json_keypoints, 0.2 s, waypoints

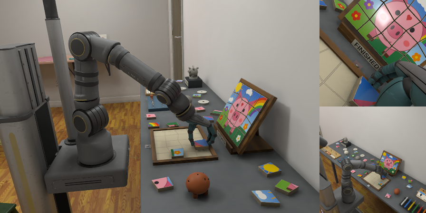R 438 -124 25, 0 0 -100, 100 -1 0, 40, tips 13 13 104, 20 65 105, 6 65 106. Base. Camera 258 -850 420, 6 94 -33, 100 -8 -5
{"arm": {"points": [439.0, -124.4, 145.2, 408.6, -123.7, 25.3, 468.4, -124.0, 25.0], "thumb": [13.0, 12.7, 104.5], "index": [20.3, 65.2, 105.4], "middle": [5.9, 65.1, 105.5]}, "base": [0.0, 0.0, 0.000]}

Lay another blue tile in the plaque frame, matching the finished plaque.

{"arm": {"points": [439.3, -124.8, 144.1, 416.3, -124.2, 24.2, 461.2, -124.4, 24.0], "thumb": [13.5, 18.7, 104.0], "index": [19.8, 62.2, 105.4], "middle": [5.4, 62.1, 105.0]}}
